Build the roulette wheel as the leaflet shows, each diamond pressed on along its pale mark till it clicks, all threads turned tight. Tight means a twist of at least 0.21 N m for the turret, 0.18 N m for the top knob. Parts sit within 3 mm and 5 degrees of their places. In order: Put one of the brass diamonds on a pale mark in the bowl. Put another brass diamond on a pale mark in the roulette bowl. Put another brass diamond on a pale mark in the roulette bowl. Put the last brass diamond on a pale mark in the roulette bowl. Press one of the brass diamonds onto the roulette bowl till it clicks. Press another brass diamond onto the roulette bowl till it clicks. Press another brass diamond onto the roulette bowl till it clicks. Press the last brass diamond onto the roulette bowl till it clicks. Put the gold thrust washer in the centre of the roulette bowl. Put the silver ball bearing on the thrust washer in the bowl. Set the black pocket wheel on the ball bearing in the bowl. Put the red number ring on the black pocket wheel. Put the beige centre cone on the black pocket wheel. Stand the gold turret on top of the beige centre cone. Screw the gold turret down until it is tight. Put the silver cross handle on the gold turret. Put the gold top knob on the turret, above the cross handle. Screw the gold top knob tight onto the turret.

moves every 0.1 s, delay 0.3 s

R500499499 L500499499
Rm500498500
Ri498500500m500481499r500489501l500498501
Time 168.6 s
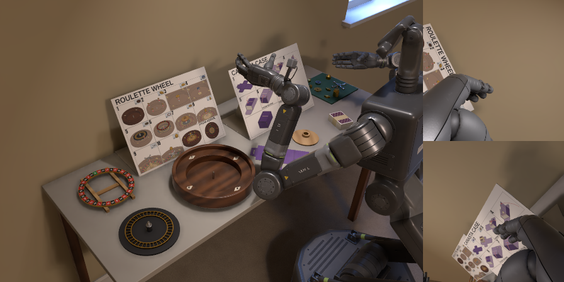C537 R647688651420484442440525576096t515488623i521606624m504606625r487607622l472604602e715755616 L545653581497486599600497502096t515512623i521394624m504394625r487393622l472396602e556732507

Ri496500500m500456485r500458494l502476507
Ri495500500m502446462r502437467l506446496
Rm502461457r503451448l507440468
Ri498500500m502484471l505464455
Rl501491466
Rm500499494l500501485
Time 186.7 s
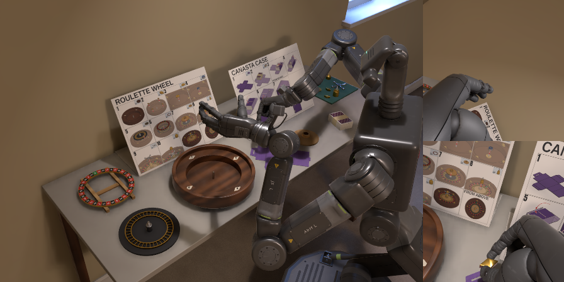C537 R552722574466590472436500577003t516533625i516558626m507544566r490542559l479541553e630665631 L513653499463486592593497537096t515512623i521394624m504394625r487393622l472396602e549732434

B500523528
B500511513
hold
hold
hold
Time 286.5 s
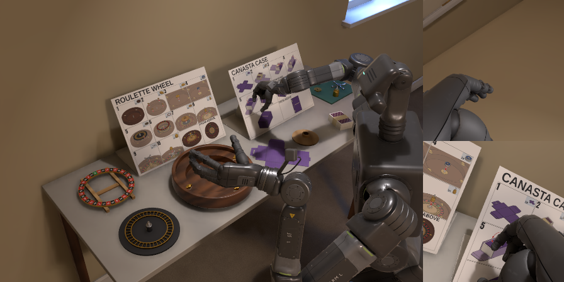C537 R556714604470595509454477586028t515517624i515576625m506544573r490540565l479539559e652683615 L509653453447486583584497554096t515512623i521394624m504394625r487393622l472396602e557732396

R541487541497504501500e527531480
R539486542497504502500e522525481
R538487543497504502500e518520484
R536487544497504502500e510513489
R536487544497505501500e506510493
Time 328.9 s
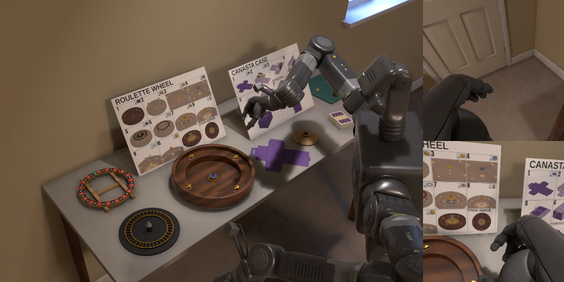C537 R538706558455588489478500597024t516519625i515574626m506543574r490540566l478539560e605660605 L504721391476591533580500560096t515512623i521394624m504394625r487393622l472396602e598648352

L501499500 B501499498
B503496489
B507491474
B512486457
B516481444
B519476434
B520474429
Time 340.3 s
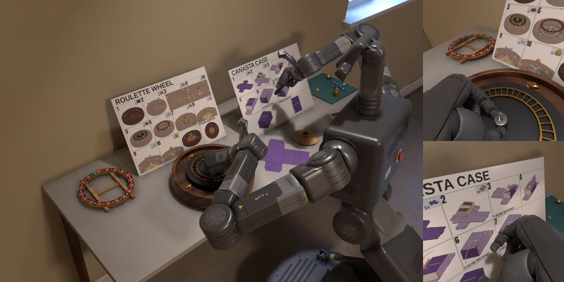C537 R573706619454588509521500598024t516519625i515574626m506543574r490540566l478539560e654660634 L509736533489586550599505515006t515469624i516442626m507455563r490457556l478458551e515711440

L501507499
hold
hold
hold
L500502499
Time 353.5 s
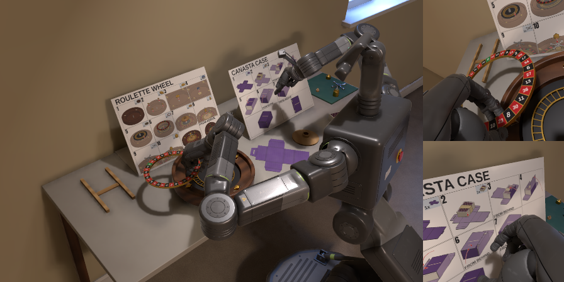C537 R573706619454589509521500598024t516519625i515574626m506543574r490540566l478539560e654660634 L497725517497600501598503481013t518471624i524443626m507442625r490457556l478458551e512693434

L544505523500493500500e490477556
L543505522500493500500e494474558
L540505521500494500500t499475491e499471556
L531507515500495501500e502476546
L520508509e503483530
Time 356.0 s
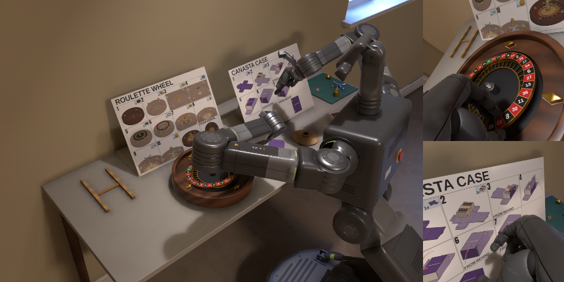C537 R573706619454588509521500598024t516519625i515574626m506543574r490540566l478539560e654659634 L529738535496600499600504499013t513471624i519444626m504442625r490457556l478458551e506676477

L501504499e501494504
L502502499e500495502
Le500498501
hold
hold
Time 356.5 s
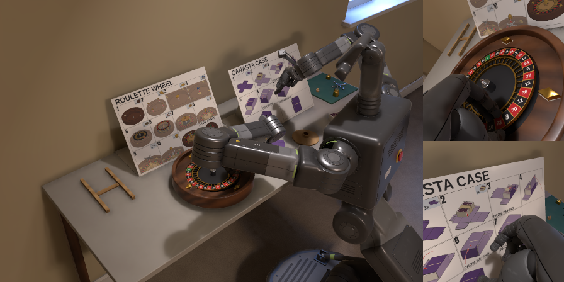C537 R573706619454588509521500598024t516519625i515574626m506543574r490540566l478539560e654660634 L529742535496600499600504499013t513472624i519444625m504443625r490457556l478458551e507673479

L500499499
L501499499t500487497i501509497m501507497
Lt500499500i500500501m500501500e501494503
L503499499t500501500i499499500m500499500e502490505
L503500499t500501499i499499499m499499499e502489505
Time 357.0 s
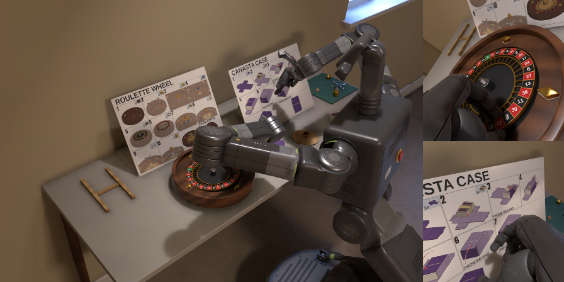C537 R573706619454588509521500598024t516519625i515574626m506543574r490540566l478539560e654659634 L530742535496600499600504499013t513472624i519444625m504443625r490457556l478458551e507673479

L503500499t500502500i499499499m499499499e501492503
L503499499t500503500i500498500m500498500
Lt501509501i501487500m501489500r500501504l500502502
Lt502510501i503487500l500501503
L500495499i503490500m502492500r500503504l501502506e501493500
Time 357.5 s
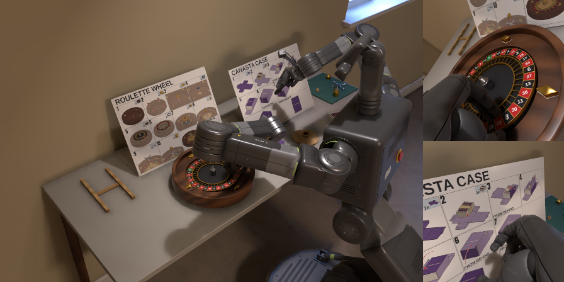C537 R573706619454588509521500598024t516519625i515574626m506543574r490540566l478539560e654660634 L530742535496600499600504499018t513473623i519442626m504440625r490457556l478458551e508669481

L500486499t503506500i503497500r500501505l500501504e503480498
L503476499t501501500r500501505e506473499
L507470499t500496500r500500504l500500502e507470499
L512473499t500495500e510468503
L513477499t500496500l501500502e511473506
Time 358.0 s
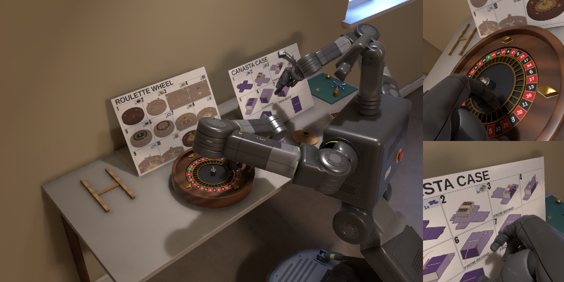C537 R573706619454589509521501598024t516519625i515574626m506543574r490540566l478539560e654660634 L531741535496600499600504499040t515484624i522428626m506429625r490460562l478460556e508666481

L511485499r500500501e508483506
L506492499e503493502
hold
hold
hold
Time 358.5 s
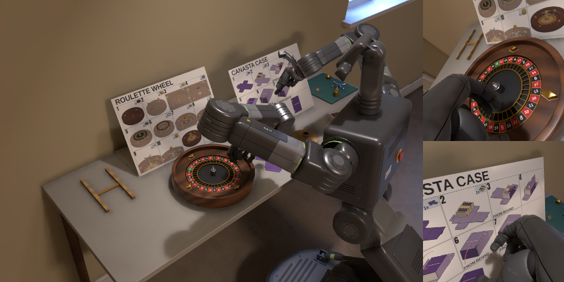C537 R574706619454588509521500598024t516519625i515574626m506543574r490540566l478539560e654659634 L535729535495600499600505499036t515479624i523429626m506428625r490460566l479460559e513653483

hold
Lt500503501i500495501m500504498
Lt500513502i498483502m499517487
Lt499524501i495473500m499526469
Lt500527498i493474497m500522461
Lt500519497i494484496m501509470
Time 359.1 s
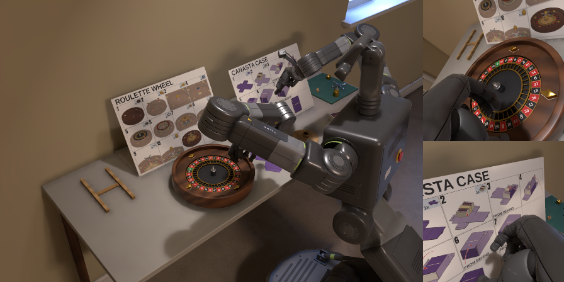C537 R573706619454588509521500598024t516519625i515574626m506543574r490540566l478539560e654660634 L536729535496600499600504499036t515480625i523427626m506429625r490460566l479460559e513652483

L501499499m501501482
Lt500504499m501500492
Lm500500496
R501498500 L501500500501500499500t500493501i500503501m500500498
R505495503 L507501506502503499500t500489502i500508502
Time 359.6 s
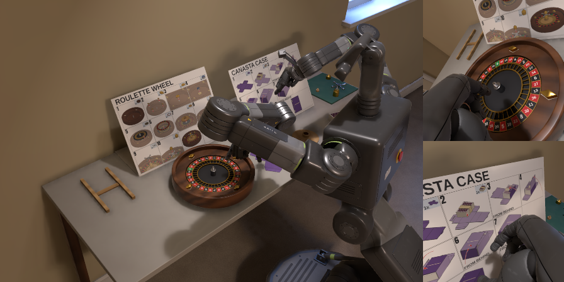C537 R573706619454588509521500598024t516519625i515574626m506543574r490540566l478539560e654660634 L536729535496600499600504499070t515510624i515395624m506456579r490460566l479460559e513652483

R512493507500501500500 L515502514503508498500t500488501i500511502
R524497516500502499500 L524503524504513497500t500488500i500513500
R534504525500502499500 L531504530505516496500t500491500i500510500
R541510531500503499500 L535505534506518495500t500490500i500510500
R543511532500503499500 L536506536507519495500t500496500i500510500
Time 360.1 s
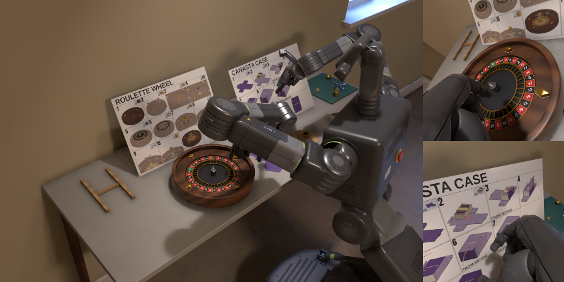C537 R575705620454588509521500598024t516519625i515574626m506543574r490540566l478539560e657660634 L538729537497600501600503495057t515501625i515403626m506456574r490460566l479460559e513653485

R543511531500503498500 L535506537507520494500t500497500i500503500e507509523
R543510531500503498500 L536506536507520494500t500498500i500503500e507510523
R543510531500503499500 L536506536507520494500e507511522
R543510532500503499500 L536506536508520495500t500497500e507513522
R543510532500503499500 L535506536508519495500t500499500i500502500e507514521
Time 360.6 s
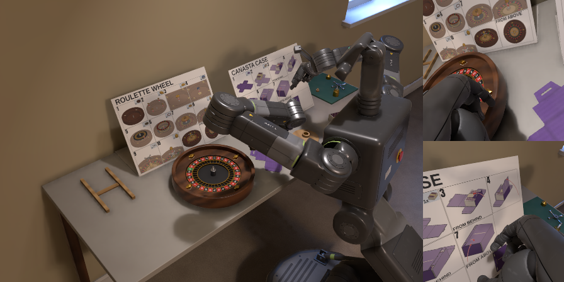C537 R594709635457589511525501597024t516519625i515574626m506543574r490540566l478539560e682672632 L555732555507599510594497466037t515490625i515419626m506456574r490460566l479460559e516657497

R543510533500504498500 L535506537507519495500t501490499i501512499m500500498r500500498l500500499e507516521
R543509532 L535506537507519494500t500499500i500502500m500501500r500500499l500501500e508516520
R543510532500503499500 L535506537507520494500i499497500m500500501r500500501
R540509529500503499500e525520473 L534507536507520495500i499494500m500500501r500500501
R536508527501503499500e517516478 L534507537507520495500
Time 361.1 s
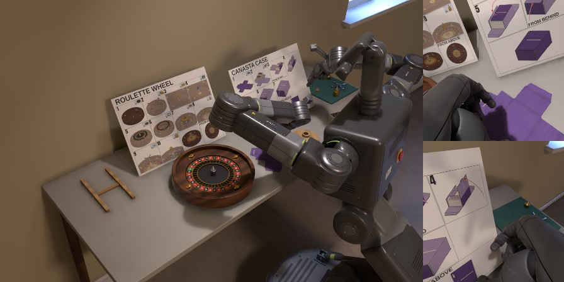C537 R615714651459590512530501595024t516519625i515574626m506543574r490540566l478539560e704685620 L572735573520597517578495437030t515485625i516424626m506456574r490460566l479460559e520663508

R527506521501502499500e512512484 L533506536507518495500
R519504514500502499500 L530505533507516495500e510525517
R509501506 L523504525505513496500e505530511
R503499502 L515502518504510497500e503530506
L508501509e502520503
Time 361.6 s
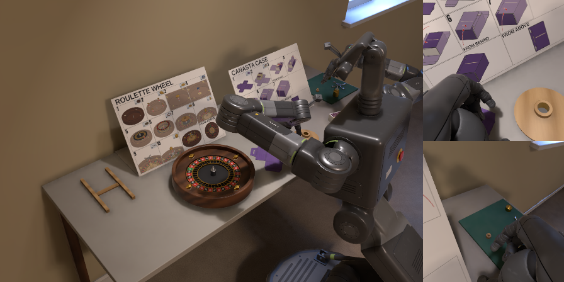C537 R633719666461591514534500594024t516519625i515574626m506543574r490540566l478539560e715694608 L590739592534592518552498415032t515486625i515421625m506457574r490460566l478461559e525671518

hold
hold
hold
hold
hold
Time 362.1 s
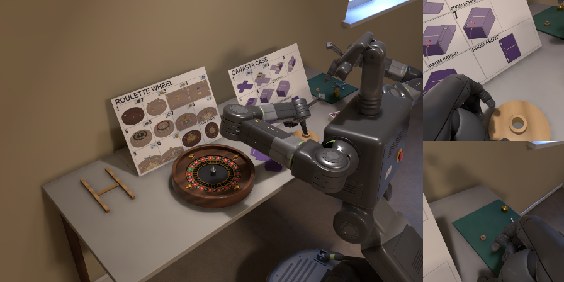C537 R636720668462591514535500594024t516519625i515574626m506543574r490540566l478539560e716694607 L598740600540590518540500408032t515486625i515421625m506457574r490460566l478461559e526681521

R498499498
L499500498
hold
L499499499
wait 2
L507505502e505513506
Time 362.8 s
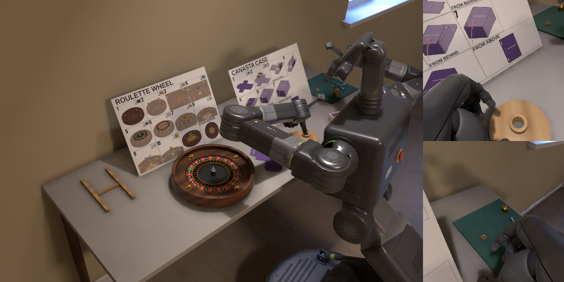C537 R635720667462591514535500594024t516519625i515574626m506543574r490540566l478539560e716694607 L597740600540590518540501408032t515486625i515421625m506457574r490460566l478461559e526682520

L515512506e510527510
L520517508e515536512
L518517508e515535510
L511516504500500500500e511530505
R499498499 L505514501e506524501
Le503513499
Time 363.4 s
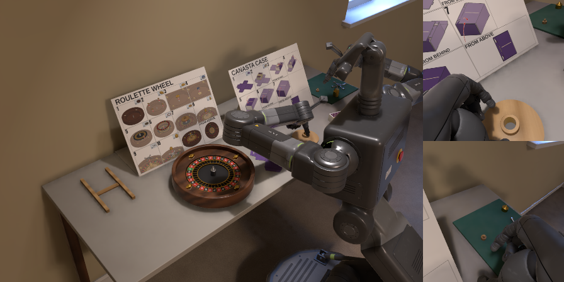C537 R635720667462591514535500594024t516519625i515574626m506543574r490540566l478539560e716694607 L602744602540590518540500408032t515486625i515421625m506457574r490460566l478461559e529689523

L500503499
R500499499
hold
hold
Lt500493500i500505500
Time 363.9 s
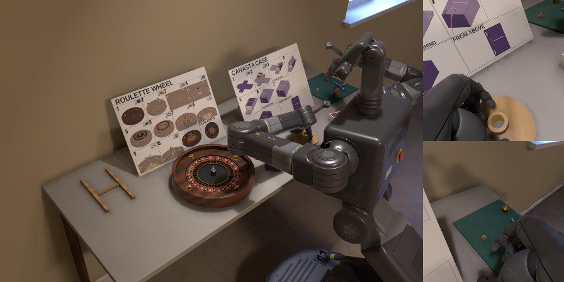C537 R635720668462591514535500594024t516519625i515574626m506543574r490540566l478539560e716694607 L605750603540590518540500408032t515486625i515421625m506457574r490460566l478461559e532699524

hold
Lt500494500i500505500
Lt500495500i500506500
Lt500495500i500506500
Lt500495500i500506500
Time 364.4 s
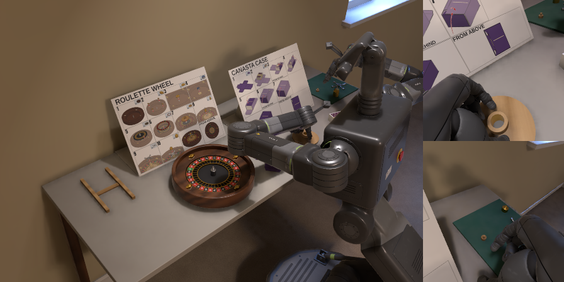C537 R635720668462591514535500594024t516519625i515574626m506543574r490540566l478539560e716694607 L605750603540590517540500408024t515480625i515425626m506457574r490460566l478461559e532699524

Lt500494500i500506500
Lt500494500i500506500
Lt500495499i500504499
Lt500489497i501510497m500500498r500500498l500499499
Lt501483495i503516495m500500497r500500497l501500497
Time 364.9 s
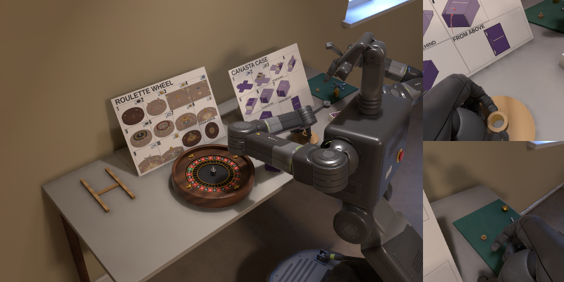C537 R635720667462591514535500594024t516519625i515574626m506543574r490540566l478539560e716694607 L605750603540590517540500408016t515475625i515432626m506457574r490460566l478461559e532699524

Lt500486496i502513496m500500497r500500497l501499497
L499495498t500492498i501508498m500500497r500500497e500502500
L499487498m500500497r500500497l501499498e499505498
L494479495500498500500m500500497r500500497l500500498e497509494
L486476489500494500500t501491498m500500497r500500497l500500498e492506490
L474478481500490500500t501490498i501509498m500500497r500500497l500500498
L464482473500488500500t501488497i501511497m500500497r500499498l500499498
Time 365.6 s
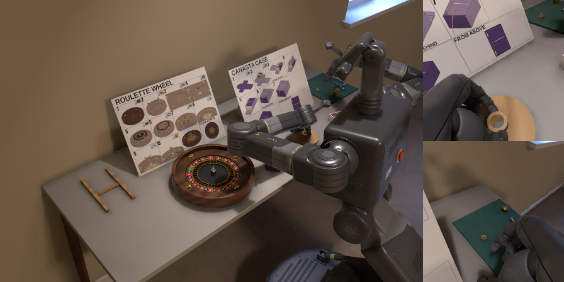C537 R635720668462591514535500594024t516519625i515574626m506543574r490540566l478539560e716694607 L605748603540590517540500408015t515474625i515433625m506456570r490460562l479460556e532700524

L456484468500487500500t501487497i501512497m500500497r500499498l500499498
L453487465500487500500t501485496i502514496m500499498
L453487466500487500500t502483495i503516495m500499498r499499499l500499499
L453488466500486500500t502482495i503517495
L453488466500486500500r500499499
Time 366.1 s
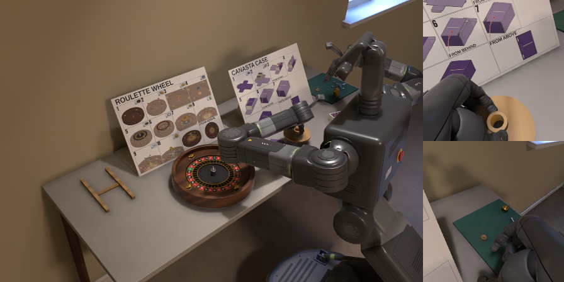C537 R635720667462591514535500594024t516519625i515574626m506543574r490540566l478539560e716694607 L592739594537590523554500416014t515474625i515433625m506456565r490459558l479459552e523700514

L453488465500486500500r500498499
L453488465500486500500
L453489465499485500500
L454489466499486500500
L454488466500486500500
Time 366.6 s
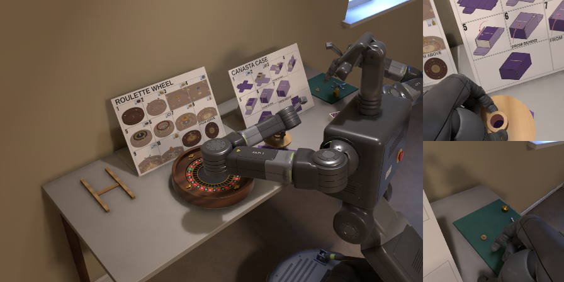C537 R635720668462591514535500594024t516519625i515574626m506543574r490540566l478539560e716694607 L569733578531590532571500430014t515474624i515433625m506455563r490458556l478458551e511696494

L454488466500486500500
L454488466500485500500
L453489466499486500500e500496451
L453490466499488500500e504498450
L452492466500488500500e507497449
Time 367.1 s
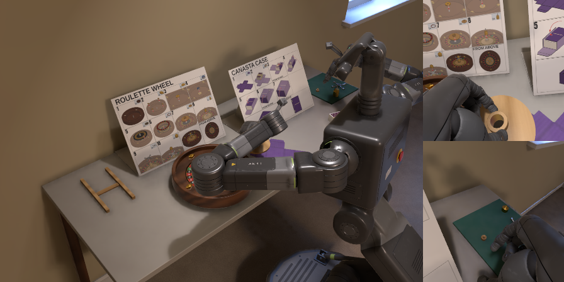C537 R635720667462591514535500594024t516519625i515574626m506543574r490540566l478539560e716694607 L546728561522590538586500449014t515474624i515433625m506455563r490457556l478458551e506692470

L453495466500487500500e509495452
L456502468500485500500e510497460
L462510472500485500500e509501468
L469514478500487500500
L477514483500490500500t501487497i501512497
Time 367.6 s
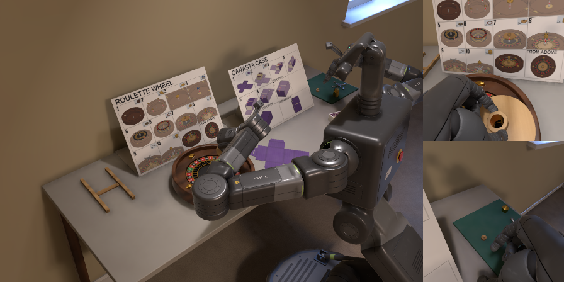C537 R635720667462591514535500594024t516519625i515574626m506543574r490540566l478539560e716694607 L523724545514590542595500470014t515474624i515433625m506455563r490457556l478458551e508690445

L485509489t501492498i501508498
hold
L499501498499499500500
L500500500
hold
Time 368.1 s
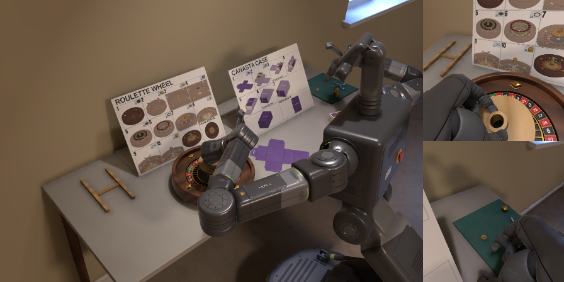C537 R635720667462591514535500594024t516519625i515574626m506543574r490540566l478539560e716695607 L509729535506590544599499488015t515474624i515433625m506455563r490457556l478458551e512691434

L500501500
L501506500
L501511500498500501500
L501514500
L501513500498500500500
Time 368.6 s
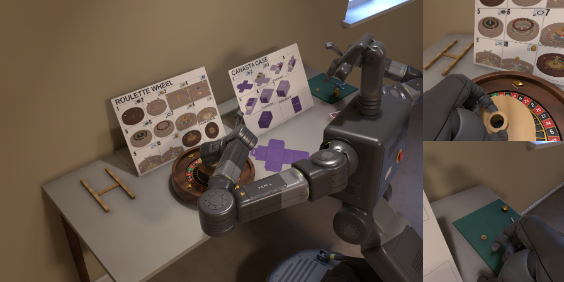C537 R635720667462591514535500594024t516519625i515574626m506543574r490540566l478539560e716695607 L509730535505590543599499489015t515474624i515433625m506455563r490457556l478458551e512691434

L500512500
L500509500
L500505499
L500504498500500500500t501489498i501509498
Lt501491498i501508498
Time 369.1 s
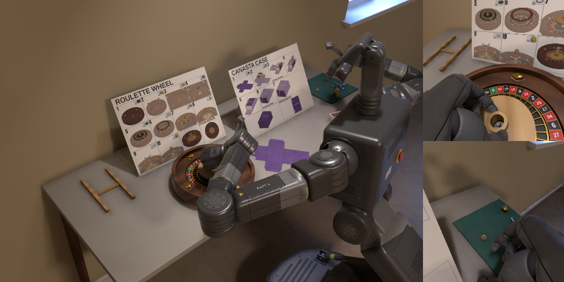C537 R635720667462591514535500594024t516519625i515574626m506543574r490540566l478539560e716695607 L509736535505591540599499489015t515474624i515433625m506455563r490457556l478458551e511694436

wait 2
Lm500500501
L499500500
L499505500
L500511500
L500512499
